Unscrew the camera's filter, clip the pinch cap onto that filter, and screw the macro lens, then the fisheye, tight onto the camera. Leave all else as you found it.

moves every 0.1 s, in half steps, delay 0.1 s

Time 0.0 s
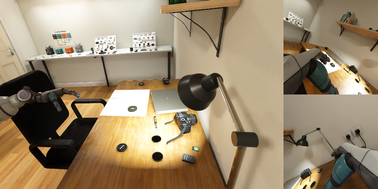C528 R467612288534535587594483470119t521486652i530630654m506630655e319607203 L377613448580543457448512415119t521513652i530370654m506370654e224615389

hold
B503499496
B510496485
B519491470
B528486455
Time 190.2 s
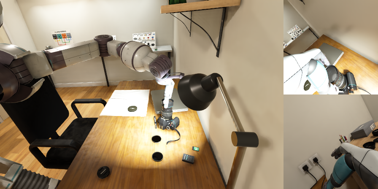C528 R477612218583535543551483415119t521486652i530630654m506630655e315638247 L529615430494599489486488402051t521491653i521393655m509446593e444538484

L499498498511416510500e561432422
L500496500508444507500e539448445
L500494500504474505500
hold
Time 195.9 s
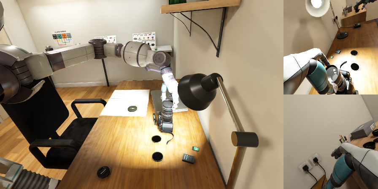C528 R477612218583535543551483415119t521486652i530630654m506630655e315639246 L530615423488599500445493584041t520485653i522403654m509444578e427546499

L501500502t501491500i501507500
L500500504t499500500i500500501
L499502507t500501500i500499500e496492502
L497502508
Lt501501500i500500499
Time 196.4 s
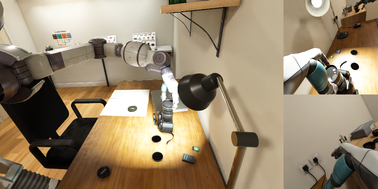C528 R477612218583535543551483415119t521486652i530630654m506630655e315639247 L530615425488599500445493584044t519487653i522401654m509444578e426545499

L499500503500504500500t501501500i500499500
L500498500500520500500t501504500i500495500m500500501
L500496500498540501500t501507500i500491501m500501506
L502498499495564502500t501505500i500492500m500501507
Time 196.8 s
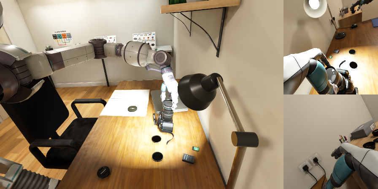C528 R477612218583535543551483415119t521486652i530630654m506630655e315639247 L530615425489599502457494590051t521491653i522396654m509444580e428546498

L501500502491580504500m500500507e561524450
L502502499490578502500m500500507
L502500499493564503500m500501506
L497502499497538503500m500501505
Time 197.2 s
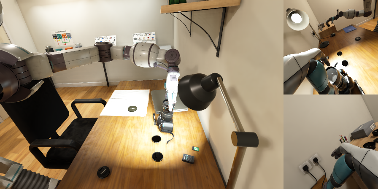C528 R477612218583535543551484415119t521486652i530630654m506630655e315638247 L530615425489599501507500600055t521494653i522391654m509445590e439551489

L500498500
hold
hold
L503500503500496500500t500498500i500503500
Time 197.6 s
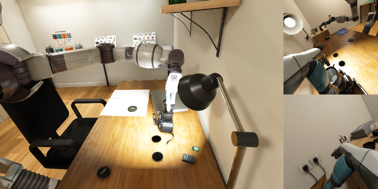C528 R477612218583535543551483415119t521486652i530630654m506630655e315638247 L530615425488599502514500599055t521494653i522391654m509446592e441552487

L506500504500492500500t500495500i500507500
L504500505t500492500i500510500
Lt500490500i500511500
Lt500489500i500505500
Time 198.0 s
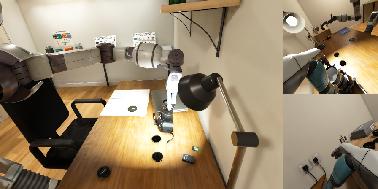C528 R477612218583535543551483415119t521486652i530630654m506630655e315638247 L530615426488599501510500599043t521487653i522401654m509446592e440552487

Lt500499500
Lt501494500i501508500m500500498
Lt501487499i502515499m500501496
Lt501484498i502516498
Lt501482498i502517498m500500496
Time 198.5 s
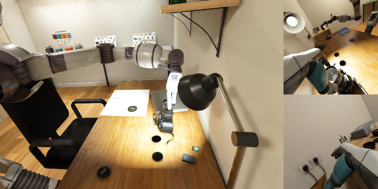C528 R477612218583535543551484415119t521486652i530630654m506630655e315638247 L530615425488599501510500599041t522486653i522403655m509446590e440552487

L506500499499500498500m500500496e504494498
L515500500500500496500m500500496
L523500498500500491500m500500496
L530500498499500489500
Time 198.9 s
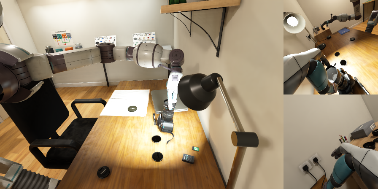C528 R477612218583535543551483415119t521486652i530630654m506630655e315639247 L533615425491600501510500599040t522485653i522403655m509446584e441551486

L534502498499500487500m500500496
L539504498499500487500
L546508499499498483500e512502488
L551512497500498480500m500498498e512502488
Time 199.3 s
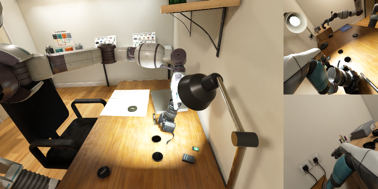C528 R477612218583535543551483415119t521486652i530630654m506630655e315638247 L541615425500600500510500600040t522485653i522402655m509446580e444552484

L553518496499498478500e512508488
R500500500 L553524496499498478500
L552530498499498478500
L550536499499498478500
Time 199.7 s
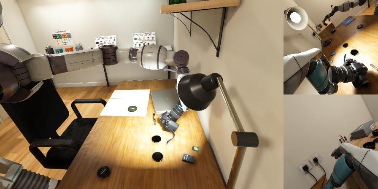C528 R477612218583535543551484415119t521486652i530630654m506630655e315639247 L553620424514599499508500600041t522485653i522402655m509444579e446555481

L546542499499498478500
L540546501498498477500
L534548502499496478500e496528500
L530544504499496478500e495522502
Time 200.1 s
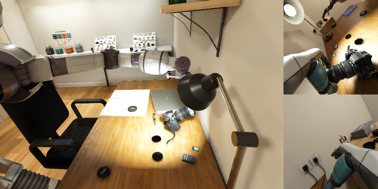C528 R477612218583535543551484415119t521486652i530630654m506630655e315639247 L562627424526597499507500600041t522485653i522402655m509444579e447560479

L525542502498498481500
L519540502499498483500
L513538500500496485500
L512534501500496485500
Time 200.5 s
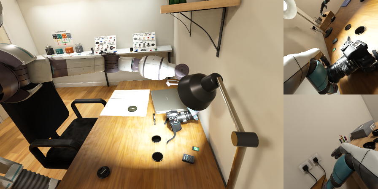C528 R477612218583535543551484415119t521486652i530630654m506630655e315638247 L568637425538592500504499600041t522485653i522402655m509444579e446566479

L507532501499498487500
L505526502499498489500
L503522501499498489500
L503516501e490508507
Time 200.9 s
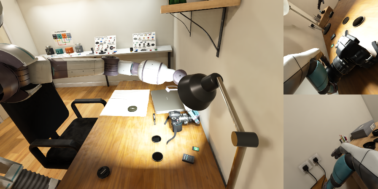C528 R477612218583535543551484415119t521486652i530630654m506630655e315638247 L570643425545589500502499600041t522485653i522402655m509444579e444571479

L501512502499500494500e494504505
L500508500
L500506500498498496500
hold
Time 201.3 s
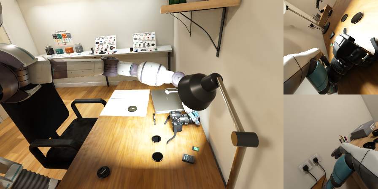C528 R477612218583535543551483415119t521486652i530630654m506630655e315638247 L570645425547588500502499600041t521485653i522403655m509444579e444571480

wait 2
L500502500t500492499i500509499
L500500500t499500500i500500501
L500500500t500501500i500499500
hold
L500500500i500500499
L497496499t500501500i500499500
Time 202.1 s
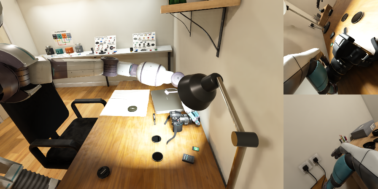C528 R477612218583535543551483415119t521486652i530630654m506630655e315638247 L570645425548588500501499600044t521487653i522400655m509444579e443572481

L493488499t500505500i500495500m500500501
L487476500t501509500i500491500m500501506
L480464500t501510500i500489500m500502509
L474454501t501509500i500489500m500502509
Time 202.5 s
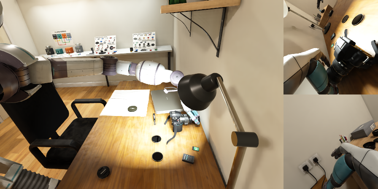C528 R477612218583535543551484415119t521486652i530630654m506630655e315638247 L567640425548588500501499600056t521495653i522391655m509446585e441569484

L468444502t500506500m500500507e477464532
L462436500t500503500m500499505e473456537
L452428496
L444426493
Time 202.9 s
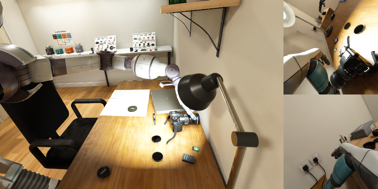C528 R477612218583535543551484415119t521486652i530630654m506630655e315639247 L560628425548588500501499600065t522501653i522384655m509446592e435562491

L441426492
L444434493e462464533
L450442492e465464529
L457450493
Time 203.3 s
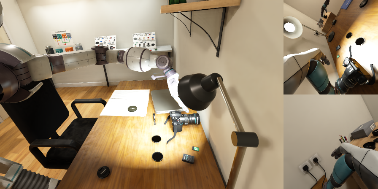C528 R477612218583535543551483415119t521486652i530630654m506630655e315638247 L548613423549587500501499600065t522501653i522384655m509446592e426554499

L464464494
L475468494
L485484496
hold
